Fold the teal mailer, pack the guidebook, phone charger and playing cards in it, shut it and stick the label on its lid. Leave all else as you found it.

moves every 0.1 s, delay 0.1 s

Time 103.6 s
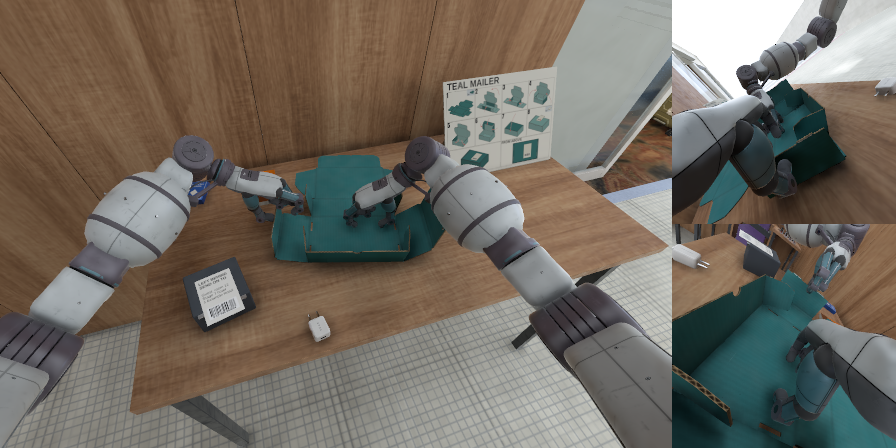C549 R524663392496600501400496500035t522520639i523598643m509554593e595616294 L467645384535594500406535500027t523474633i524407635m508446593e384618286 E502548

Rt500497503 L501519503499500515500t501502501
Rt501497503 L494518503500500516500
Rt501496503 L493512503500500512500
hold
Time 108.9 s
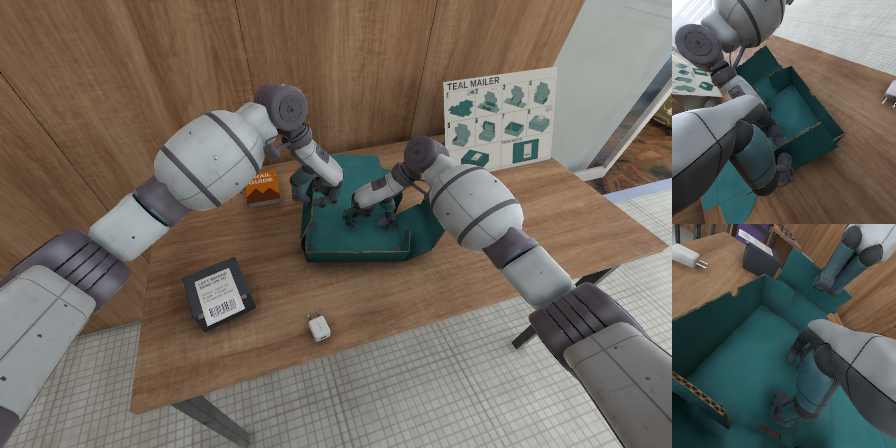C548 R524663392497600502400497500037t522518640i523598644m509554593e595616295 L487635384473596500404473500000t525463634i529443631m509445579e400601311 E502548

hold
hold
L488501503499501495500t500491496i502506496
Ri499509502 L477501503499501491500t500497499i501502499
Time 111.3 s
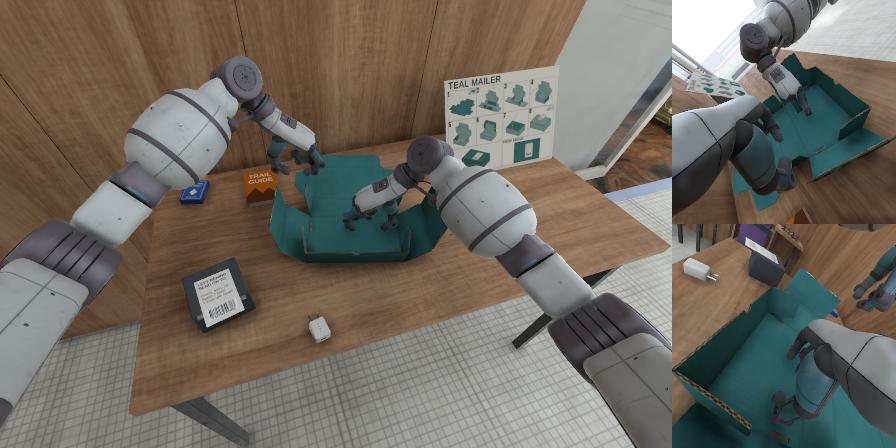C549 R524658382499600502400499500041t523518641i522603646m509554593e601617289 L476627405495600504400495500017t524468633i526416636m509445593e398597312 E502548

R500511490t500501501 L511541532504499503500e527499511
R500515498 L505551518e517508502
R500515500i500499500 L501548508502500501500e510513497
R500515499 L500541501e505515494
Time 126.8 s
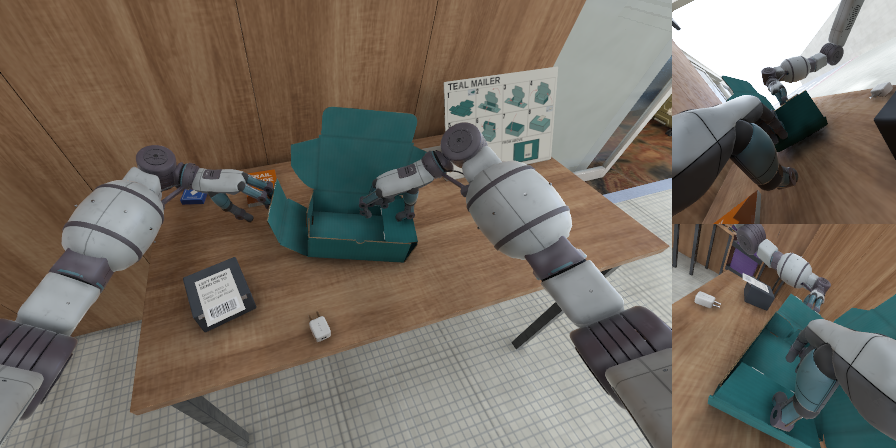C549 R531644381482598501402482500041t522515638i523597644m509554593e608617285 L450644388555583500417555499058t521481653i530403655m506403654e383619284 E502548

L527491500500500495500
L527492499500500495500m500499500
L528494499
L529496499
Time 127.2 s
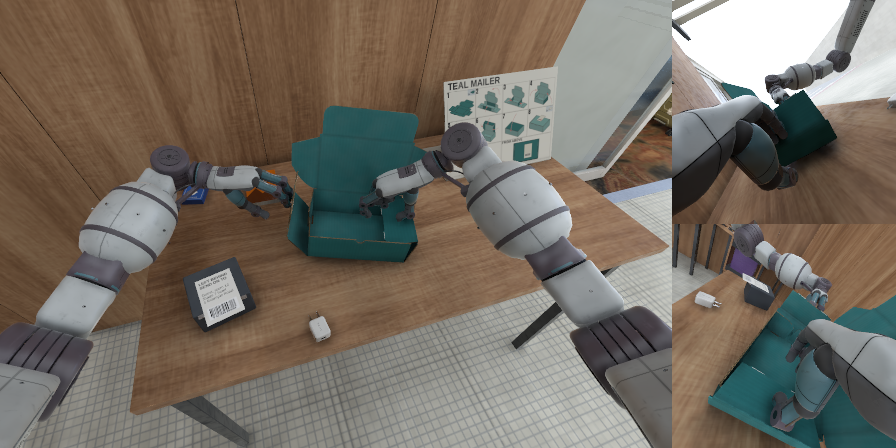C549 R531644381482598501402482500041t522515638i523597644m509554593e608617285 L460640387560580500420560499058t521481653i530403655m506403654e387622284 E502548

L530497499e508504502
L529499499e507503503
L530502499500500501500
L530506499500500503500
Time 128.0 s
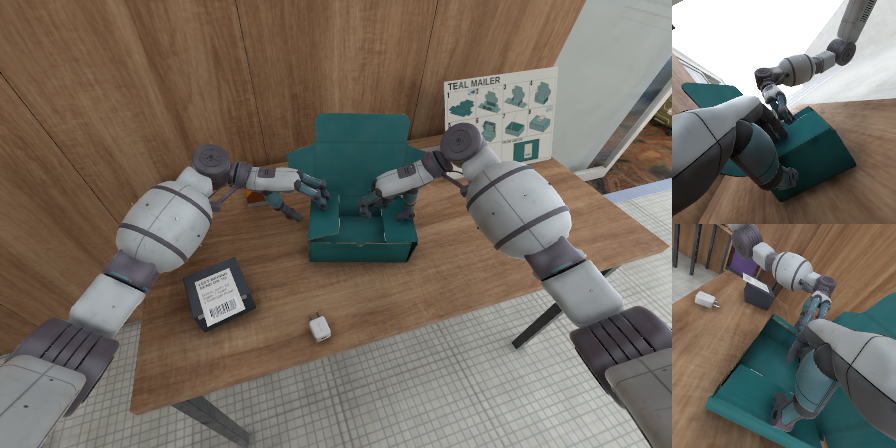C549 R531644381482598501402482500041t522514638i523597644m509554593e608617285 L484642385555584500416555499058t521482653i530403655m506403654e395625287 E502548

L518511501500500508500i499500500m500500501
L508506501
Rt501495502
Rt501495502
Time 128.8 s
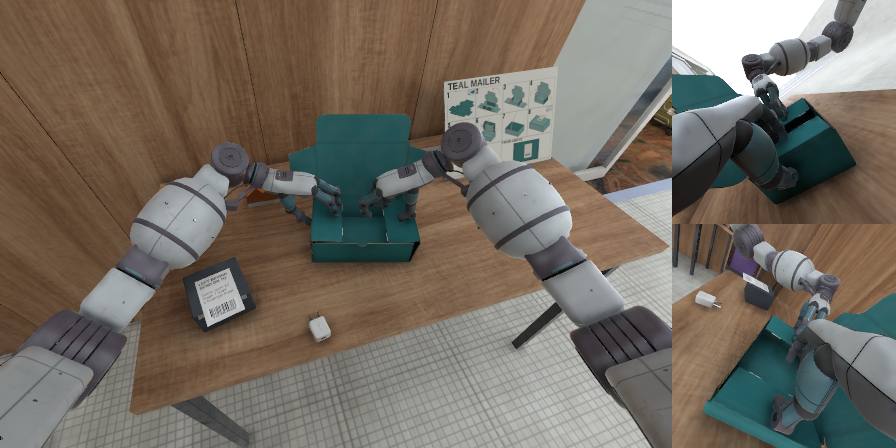C549 R531644381482598501402482500045t522511639i523597644m509554593e608617285 L489646385545589500411545500057t521481653i529404655m506402655e397624289 E502548

Rt502496501 L504510511500500517500t500497500i500502500m500502499
L504511510500500517500t500495499i500502499m500503499
L502513506500499515500t500495499i500504499m500503499e501485515
L500512503500499512500m500503500
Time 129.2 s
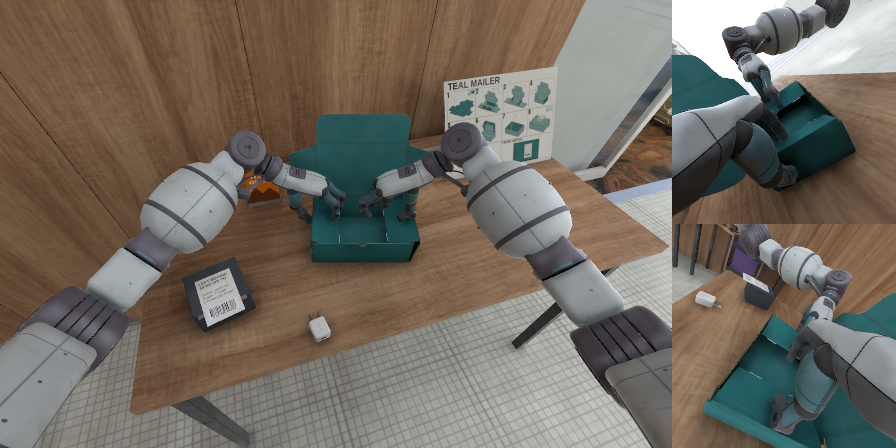C549 R531644381482598501402482500044t522511638i523597644m509554593e608617285 L490650388524597500403524500051t522477653i530407654m506404654e398618296 E502548

L498511502500500509500
L499510501500500507500t500497500m500502500
L499509502500500506500i500502501
L498508502500500505500t500497500m500502500
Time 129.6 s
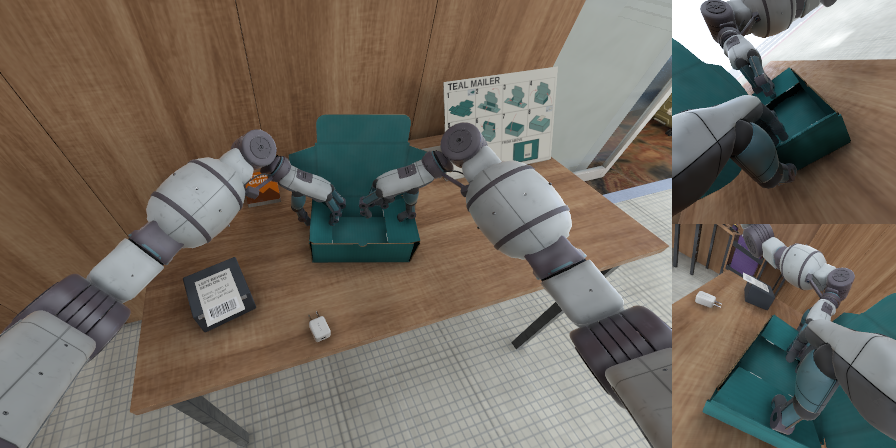C549 R531644382482598501402482500045t522511638i523597644m509554593e608617285 L489654388512599500401512499045t522473652i530409654m506407654e398615299 E502548

L498507501499500505500i500503500
L498506501499500506500t500497500i500503500m500502500
L498506502500500508500i500503500m500502500
L498505502500500508500t500498500i500503500m500502500
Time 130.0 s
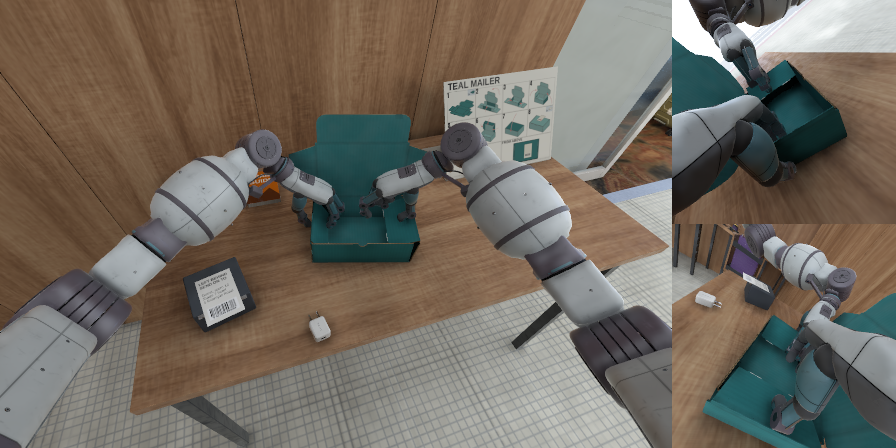C549 R531644382482598501402482500044t522511638i523597644m509554593e608617285 L488656388504600499400504499040t522470652i530411654m506409654e399613301 E502548

L499504501500500506500t500498500i500503500m500502500
Lt500498500i500504500m500502500
hold
R500501501500500500500 L500501501
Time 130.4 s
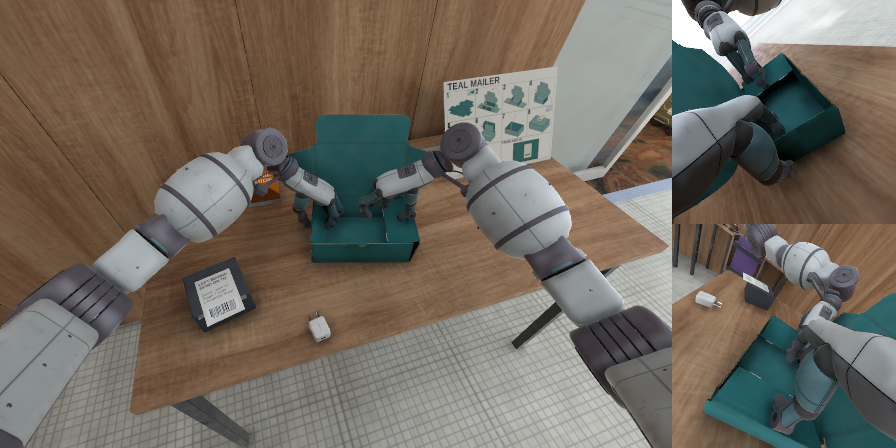C549 R531644382482598501402482499044t522511638i523597644m509554593e608617285 L487657389498600500400498499036t522468653i530412655m506411654e399612302 E502548

Li500503499
hold
Rt500497501 Lt500498500i500504499m500502500
hold
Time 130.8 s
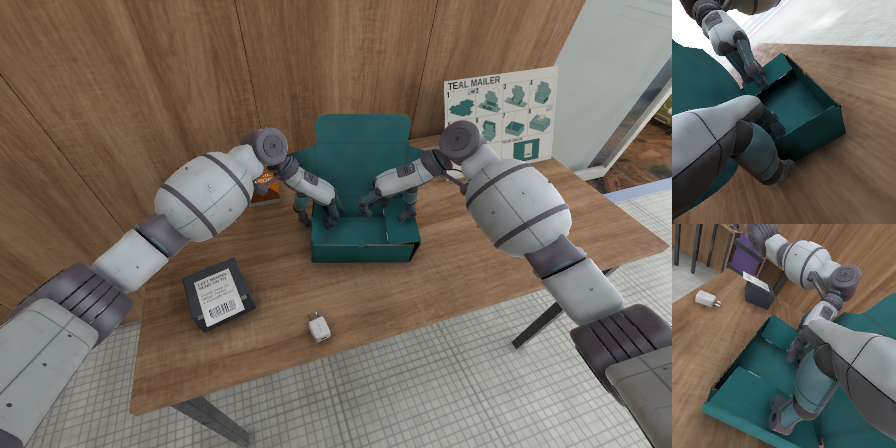C549 R531644381483599502401483499046t523509639i523597644m509554593e608617285 L487656388498600500400498499035t522468653i530413654m506411654e399612302 E502548

Rt500497500
Rt500497500 Lt499498500i500505500m500502500
Lm500502500
R501504500499500502500
R502508500498500504500t499497501 L498503500500500503500i500504499
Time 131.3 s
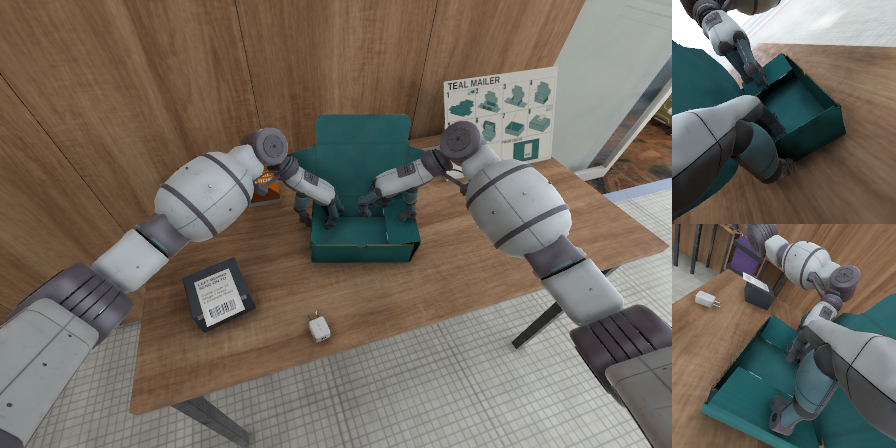C549 R531644381482598502402482499046t523509639i523597644m509554593e608617285 L487656388498600500400498499031t522465653i530414655m506413655e399612302 E502548

R502510499498501505500 L497504500500500505500
R502511499 L497505501500500507500
R502511500t500496501 L496505501500500507500
Rt501496501 L496504501500500506500
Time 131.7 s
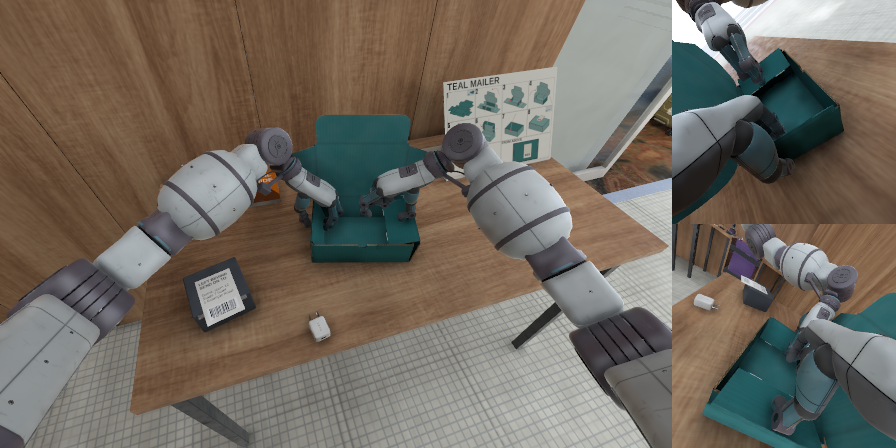C549 R531644382480598501402480501045t521510639i523597644m509554593e607618285 L486657389491600500400491499031t522465653i530414654m506413654e400611304 E502548

L496505501499500504500
Rt501496501
hold
L498503501500500501500
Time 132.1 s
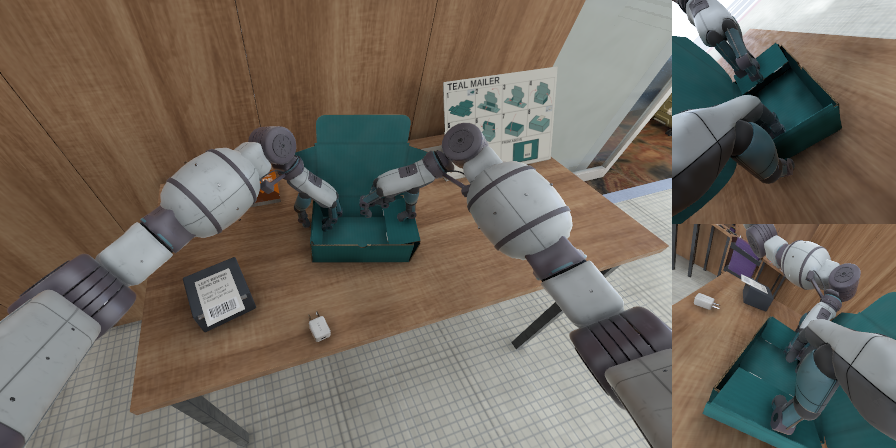C549 R531644382480598501402480501045t521511638i523597644m509554593e608617285 L485657389487599500401487499031t521465653i530414654m506413654e400609305 E502548

L498502501500500498500
L496500501500500490500
Rt502495501 L495498501500500486500
Lm500502499
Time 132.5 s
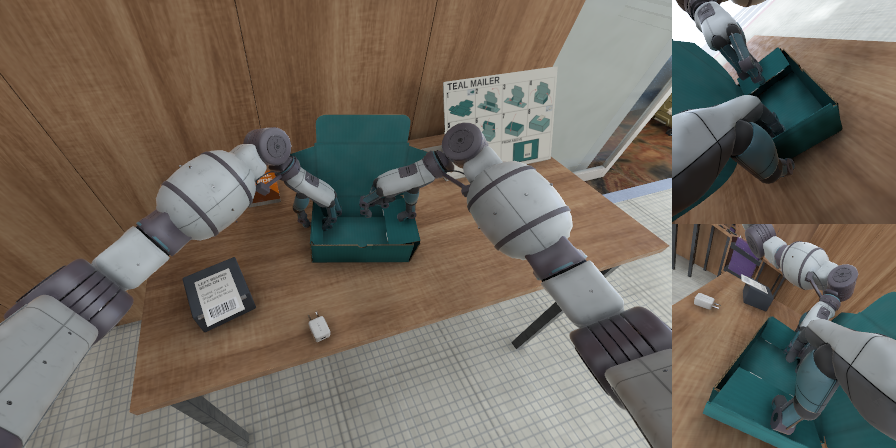C549 R531644382480598501402480501045t521511638i523597644m509554593e607617285 L485657388495600500400495499031t521465653i530414655m506413655e399611303 E502548

L498499502t500499499i500505499
L500500502500500499500t500496499i500508499m500504499
Lt500496499m500504499
Lt500496499i500508498m500504499
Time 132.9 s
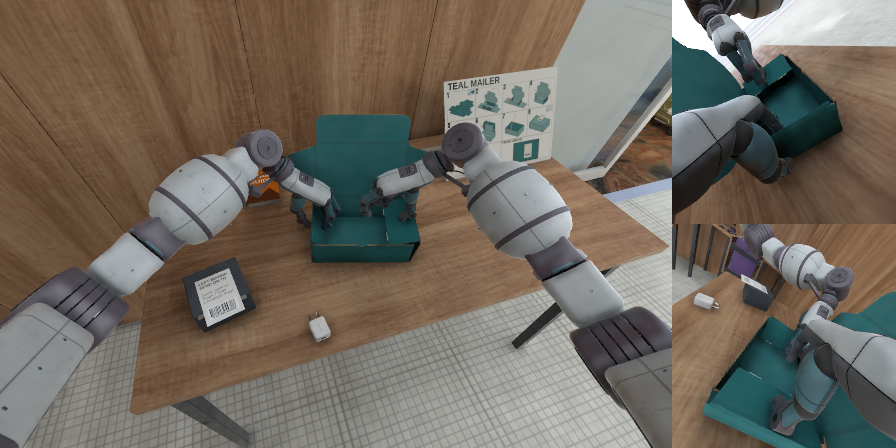C549 R531644382480598501402480501045t522510638i523597644m509554593e607617285 L485657388500600500400500499028t522462652i530415655m506414654e397612301 E502548

Lt501496499i499508498m500504499
Lt501495499i499509498m500504499
Lm500504499
L498499502t500496499i500509498m500504499
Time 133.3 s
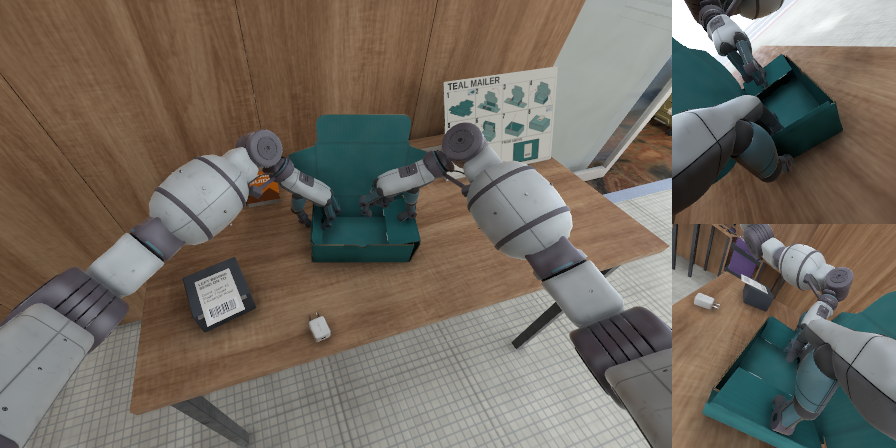C549 R531644382480598501402480501045t521510638i523597644m509554593e607617285 L485657388500600500400500499021t522457651i530417654m506416654e398613301 E502548

L498498502t500495499i500510498m500505499
Lt500495499i500511498
Lt500494499i500511497m500505499
L498499502t501493498i500512496m500506498
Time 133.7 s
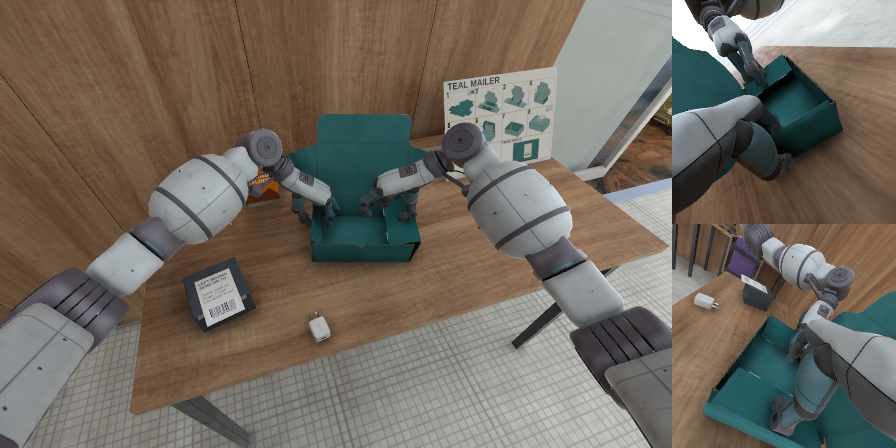C549 R531644382480598501402480501045t521510638i523597644m509554593e608617285 L485656388500600500400500499017t522455651i530418655m506418654e397612301 E502548

Lt501492497i500513496m500507498
Rt502495502 Lt501491497i499514496
Lt501491497
Lt501490497i499514496m500506498
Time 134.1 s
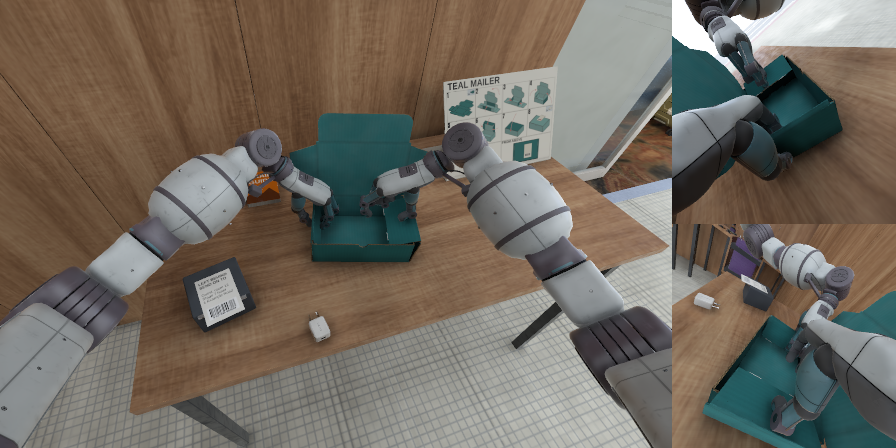C549 R531644382480598501402480501046t522510638i523597644m509554593e608617285 L485656388500600500400500499014t522454650i530420654m506419654e397612301 E502548

L499500502t501489497i500514496m500507498
Rt502496501 Lt501488497i500515496
Lt501487496i500516495m500508497
L499499502t502486495i500517495m501509497
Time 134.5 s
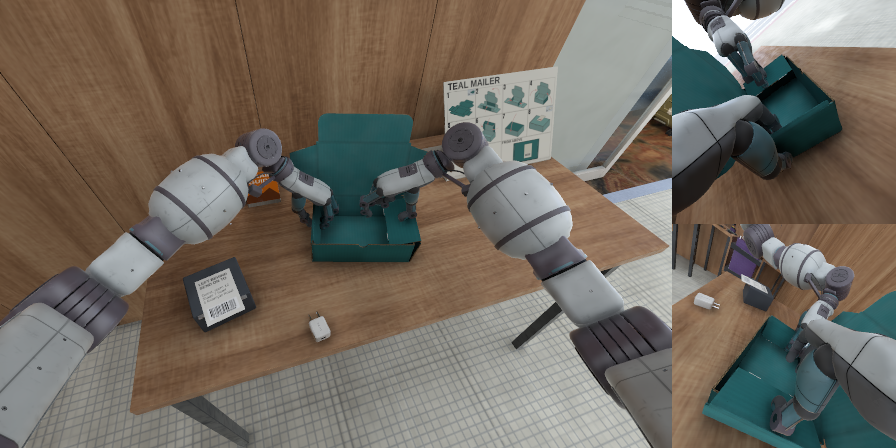C549 R531644382481598501402481500046t522510638i523597644m509554593e608617285 L485656388500600500400500499013t522453651i530420655m506420654e397612301 E502548

L499498502t502484494i500518494
L499497502i499518494m501509497
Lt502483494i499519494m500509497
hold
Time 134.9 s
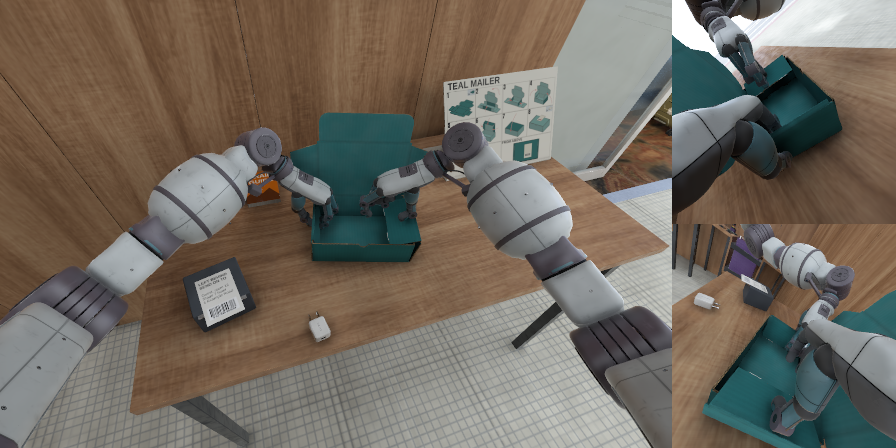C549 R531644382481598501402481500046t522509638i523597644m509554593e608617285 L485656388500600500400500499011t522452650i530421654m506421654e397612301 E502548

Rt502498501 Lt502482493i500520493m500510496
Rt502496502 Lt502480493i500521493m500511496
Rt502499501
Rt502496502 Lt502479492i499522492
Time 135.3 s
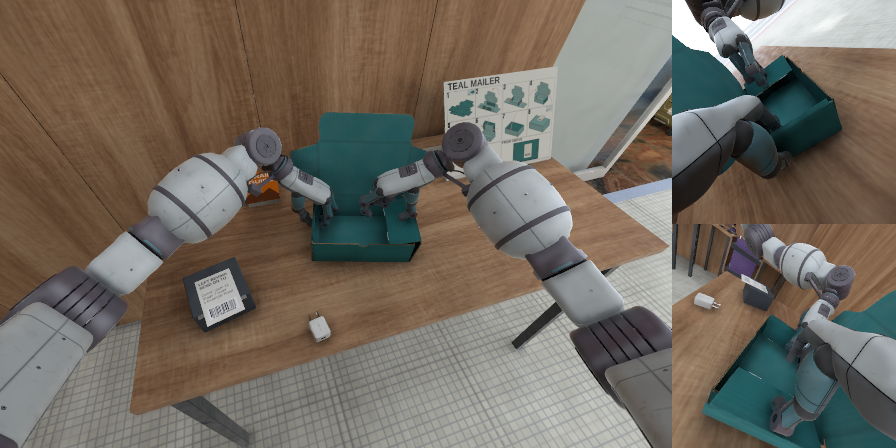C549 R531644382481598501402481500046t522509638i523597644m509554593e608617285 L485656388500600500400500499009t523452650i531422655m506422654e397612301 E502548

Lt502478491m501511495
Rt502497502
Rt502497501 Lt503477490i499523491m501512495
R500505499 L500501502t502479491i499522491m500511495
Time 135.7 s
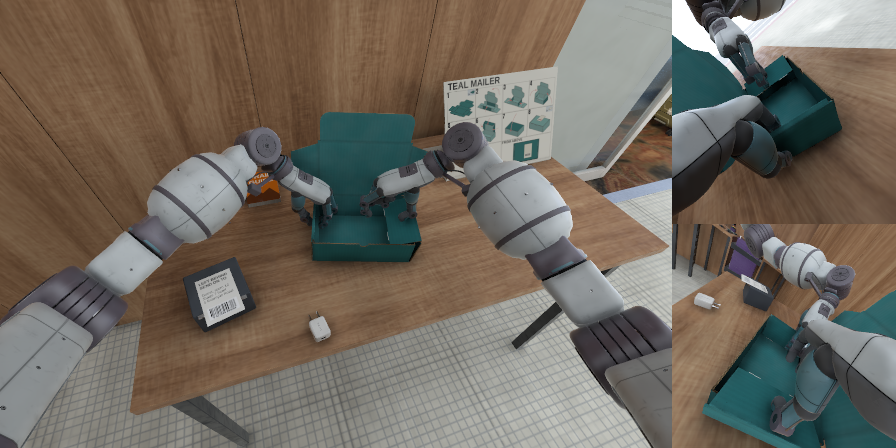C549 R531644382481598501402481500047t522509638i523597644m509554593e608617285 L485655389500600500400500499008t523451650i530423655m506422654e397612301 E502548

R500497499499500502500 L501503501t501485494i499518493m500509496
R501488499t502497501 L501504501t501491497i499514495m500507497
R501481500t501500501 L500504500t501495499i499511497m500505498
R501485499t500497501 L500504500t501497499i499509497m500504498
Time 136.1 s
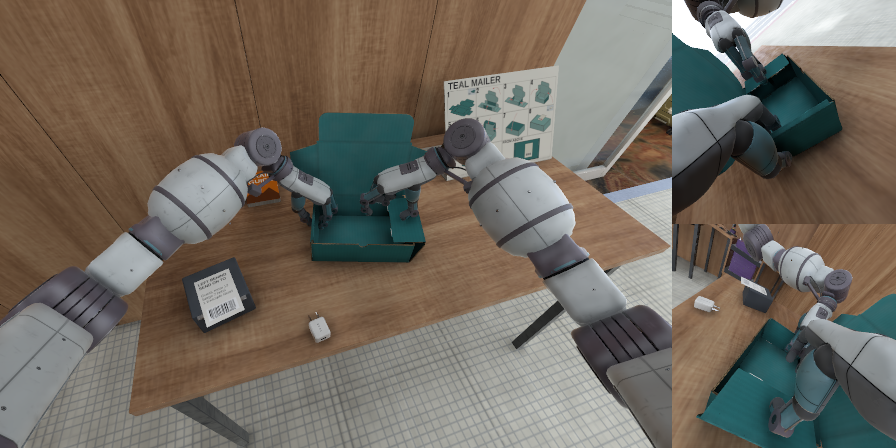C549 R531641381480598500402480500049t523506639i523597644m509554593e608617284 L485656388500600500400500499009t522452651i530423655m506422654e397612300 E502548

R500493499500500501500t499501500 L500505499t500498500i499507498m500503499
Rt499498500 Lt500497499i500505498m500502499
R500501501500500500500 Lt501497500i500504499m500501500
Lt501496499i500503499
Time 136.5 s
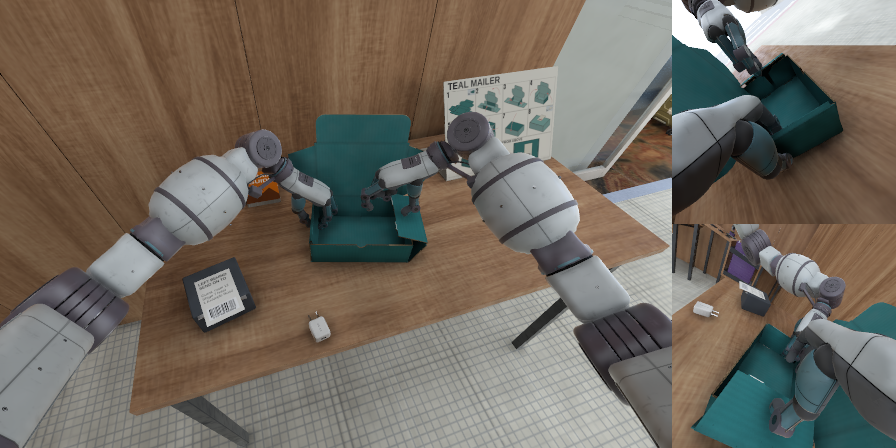C549 R531638381479598500402479501050t522505640i523597644m509554593e608616285 L485657389500600500400500499011t522455652i530424654m506423654e398613300 E502548

Rt499503500 Lt501497499
Lt501496499i500504499m500502500
hold
Rt499499500 L500502500
hold
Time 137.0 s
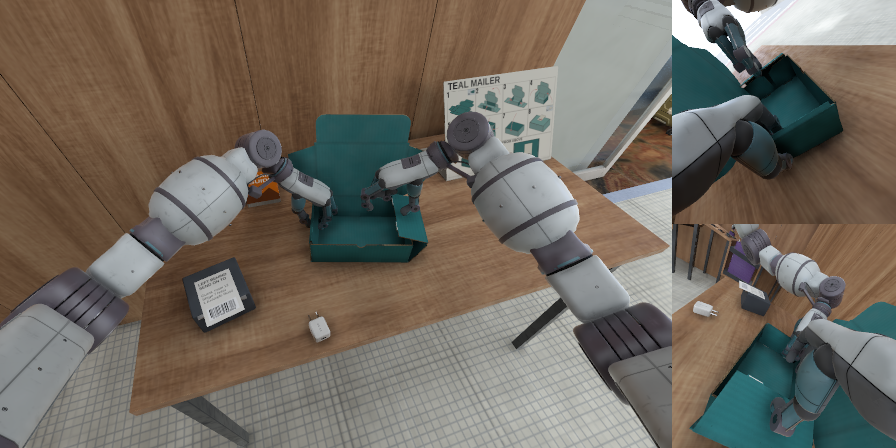C549 R531638381480598500402480501048t522507640i523597644m509554593e608616285 L485657388500600500400500499012t522456652i530424654m506423654e397613300 E502548

R499501501
Rt500498500
hold
Rt500503500
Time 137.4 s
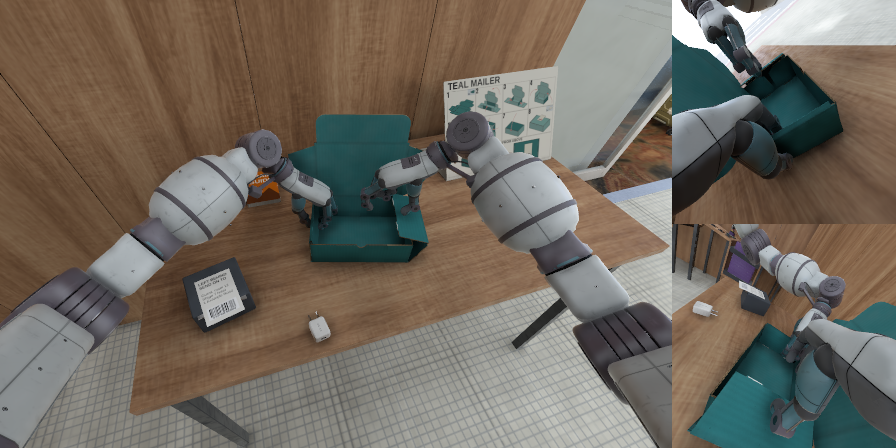C549 R531638381480598500402480501050t521506640i523597644m509554593e608616286 L485657389500600500400500499012t522456652i530424654m506423654e398613300 E502548

hold
R498500500t502514494i501498496
R491500497502500500500t503517494i502496492
R484500495503500500500t503515495i502496492
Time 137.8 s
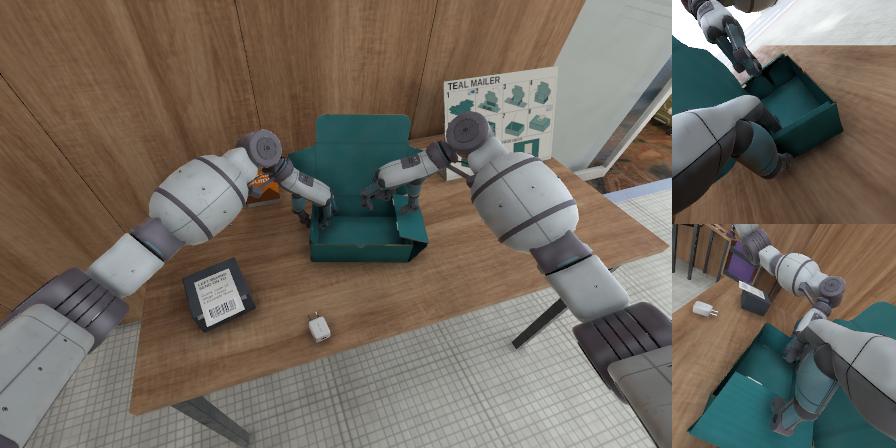C549 R531638381480598500402480501045t522510638i523597643m509554593e608616286 L485657389500600500400500499012t522456652i530424654m506423654e398613300 E502548

R478500492504500500500t501509498i501496496
R476499493504501500500i500495498
R474499491504501500500i500495500
R474499491504500500500t500501500i500495500
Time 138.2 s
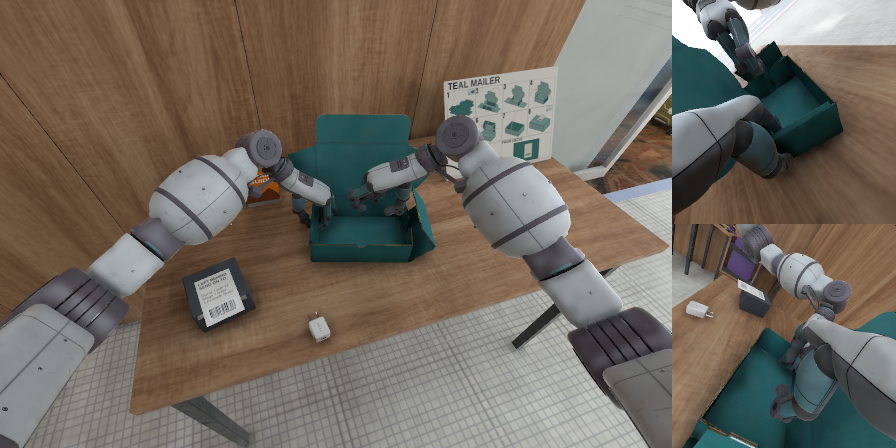C549 R523637379480598505402480500026t524526633i525591635m509554593e607618284 L485657389500600500400500499012t522456652i530424654m506423654e398613300 E502548

R473499491504500500500t500502500i500495500
R473499492504500500500t501505500i501495500
R473499491505500500500i501495500
R473499491505501500500t500504500i500495500
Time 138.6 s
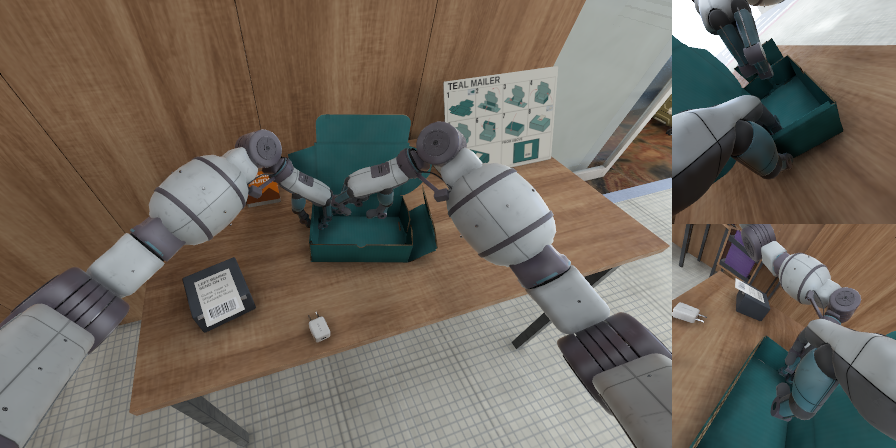C549 R514637376480598510402480499022t524527633i525585635m509554593e604621284 L485657389500600500400500499012t522456652i530424654m506423654e398613300 E502548

R473499490504501500500t500503500i501495500
R473499491504500500500t500503500i501495500
R473499491504500500500t500503500i501495500
R473500491505500500500t500504500i500495500
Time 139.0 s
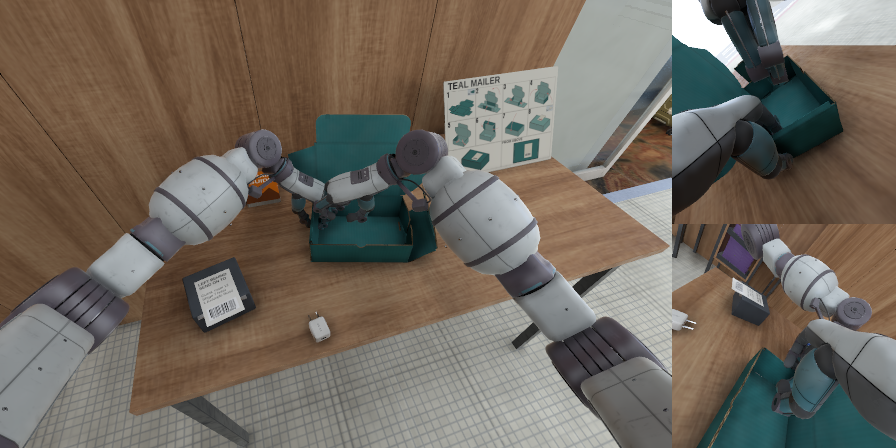C549 R503636373481597516402481499014t524533634i526579635m509554593e600624283 L485657389500600500400500499012t522456652i530424654m506423654e398613300 E502548

R474501492504501500500t500504500i500495500
R476504493504501500500t499504500i500495500
R480508496t500504500i501495500
R485513497t500504500i501495500
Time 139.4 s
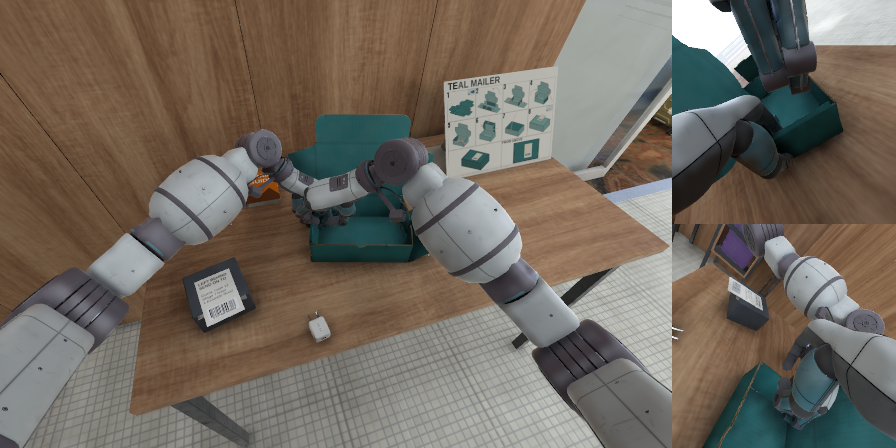C549 R492636370482596522402482499006t524537634i527573635m509554593e596626283 L485657389500600500400500499012t522456652i530424654m506423654e398613300 E502548

R491513500t500505500i501495500
R494511500t500505500i500496500
Rt500505499
R499502500t500505499
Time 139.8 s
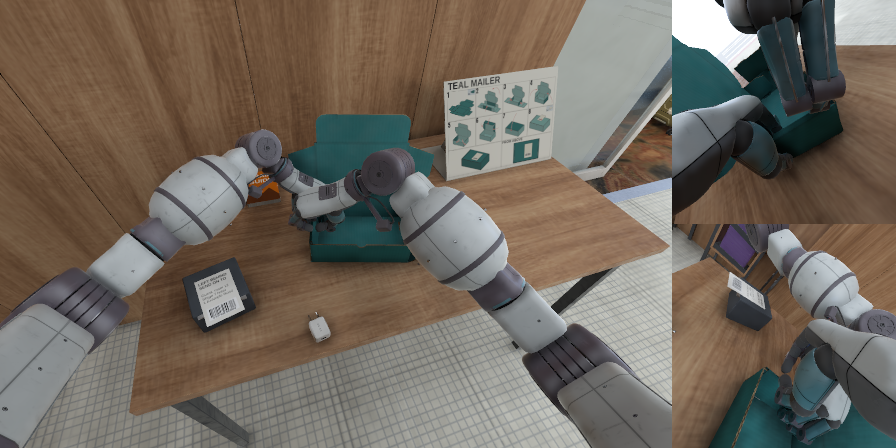C549 R486641369482595523402482498000t524543634i528566636m509554593e593628282 L485657389500600500400500499011t522456652i530424654m506423654e398613300 E502548

Rt500505500
R500501500t500504500
Rt500504500
R500504500501500499500t500502498i500497498m500500499
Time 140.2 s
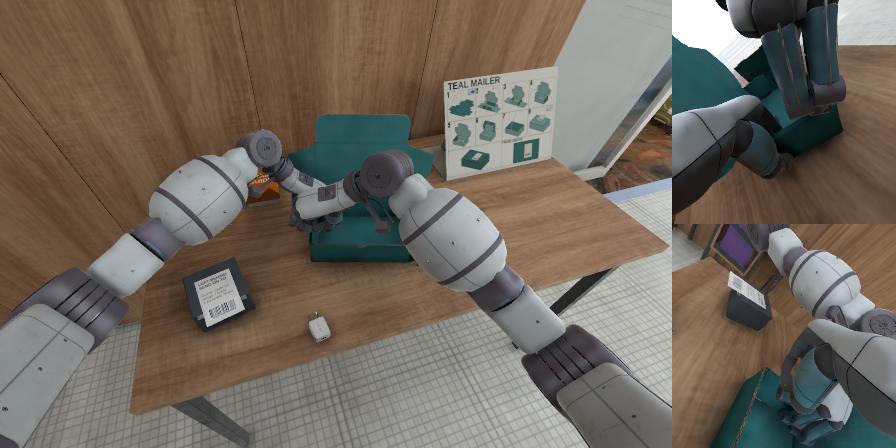C549 R486642369482595524402482498000t524548634i528566636m509554593e593629282 L485657389500600500400500499011t522456652i530424654m506423654e398613300 E502548

R500508500501500498500t500501499m500500497
R500512500m500499496
R500512500i500498499m500500496
R500511500m500500496
